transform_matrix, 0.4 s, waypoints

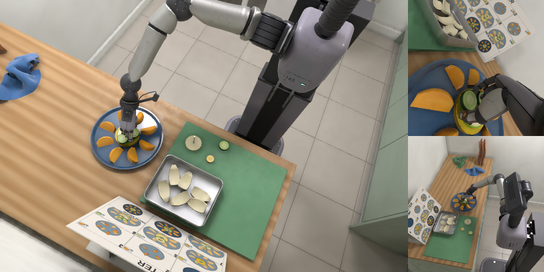R 469 -452 42, 2 0 -100, 96 29 2, 33, tips 12 8 104, 12 71 105, 6 37 62, -8 34 55. Base. Camera 801 -94 1016, -42 -11 -90, -44 89 10
matrix: -0.290 0.957 0.019 0.469 0.957 0.290 0.004 -0.452 -0.002 0.020 -1.000 0.042; gripper: 0.033; thumb: 0.012 0.008 0.104; index: 0.012 0.071 0.105; middle: 0.006 0.037 0.062; ring: -0.008 0.034 0.055
base: 0.000 0.000 0.000

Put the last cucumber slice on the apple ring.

matrix: -0.274 0.962 0.020 0.469 0.962 0.274 0.005 -0.448 0.000 0.021 -1.000 0.104
